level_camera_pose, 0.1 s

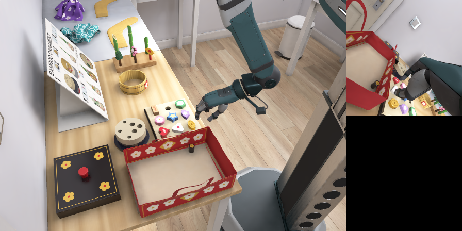R 106 643 629, -34 94 7, -94 -33 -13, 18, tips 15 24 125, 15 70 126, 6 44 74. Base. Camera 780, 0 71 70, 100 0 0
R526661407466594507406467487018t500500500i500500500m500500500 B500500500

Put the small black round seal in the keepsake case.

R528661398465593507409468472017i500499500
